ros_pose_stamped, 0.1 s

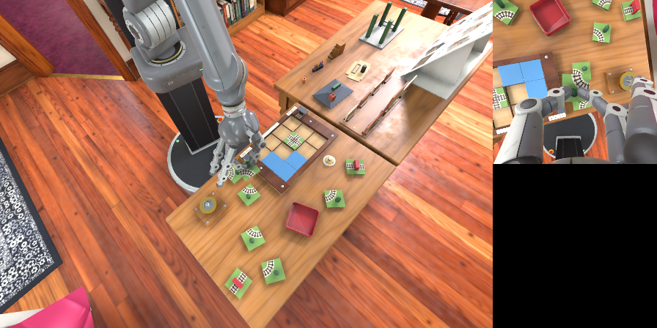R 528 62 135, 36 -9 -93, 2 -99 11, 9, tips 0 -18 175, 30 107 171, 0 14 177, -30 107 171. Base. Camera 835 -41 753, -43 14 -89, 47 88 -9
pose: {position: {x: 0.5277, y: 0.0618, z: 0.1350}, orientation: {x: 0.982, y: 0.021, z: 0.182, w: 0.050}}
gripper: {position: 0.0089}
thumb: {thumb_x: 0.0000, thumb_y: -0.0179, thumb_z: 0.1750}
index: {index_x: 0.0303, index_y: 0.1069, index_z: 0.1710}
middle: {middle_x: 0.0000, middle_y: 0.0143, middle_z: 0.1773}
ring: {ring_x: -0.0303, ring_y: 0.1069, ring_z: 0.1710}
base: {forward: 0.0000, left: 0.0000, turn_left: 0.000}

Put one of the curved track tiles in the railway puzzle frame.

pose: {position: {x: 0.5060, y: 0.0932, z: 0.1269}, orientation: {x: 0.981, y: 0.042, z: 0.187, w: 0.043}}
gripper: {position: 0.0000}
thumb: {thumb_x: 0.0000, thumb_y: -0.0082, thumb_z: 0.1713}
index: {index_x: 0.0303, index_y: 0.1066, index_z: 0.1711}
middle: {middle_x: 0.0000, middle_y: -0.0012, middle_z: 0.1705}
ring: {ring_x: -0.0303, ring_y: 0.1066, ring_z: 0.1711}
base: {forward: -0.0002, left: 0.0000, turn_left: 0.000}
